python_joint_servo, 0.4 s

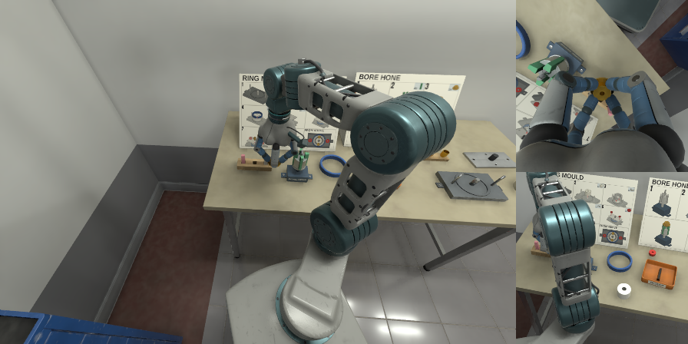R joints 44 -57 -7 114 0 73 -53, 460 -48 151, 0 0 -100, 40 92 0, 25, tips 0 -22 155, 22 0 156, 0 22 156, -22 0 155. Torso joints 485. Camera 14 142 653, 62 -18 -77, -28 -96 0
arm.servo_j([0.766, -0.998, -0.128, 1.994, -0.007, 1.270, -0.926])
arm.gripper.move(0.025)
arm.move_thumb(0.000, -0.022, 0.155)
arm.move_index(0.022, 0.000, 0.156)
arm.move_middle(0.000, 0.022, 0.156)
arm.move_ring(-0.022, 0.000, 0.155)
torso.move(0.485)

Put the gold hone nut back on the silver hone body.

arm.servo_j([0.931, -0.973, -0.046, 1.810, -0.001, 1.378, -1.929])
arm.gripper.move(0.010)
arm.move_thumb(0.000, -0.012, 0.150)
arm.move_index(0.004, 0.000, 0.147)
arm.move_middle(0.000, 0.003, 0.145)
arm.move_ring(-0.005, 0.000, 0.147)
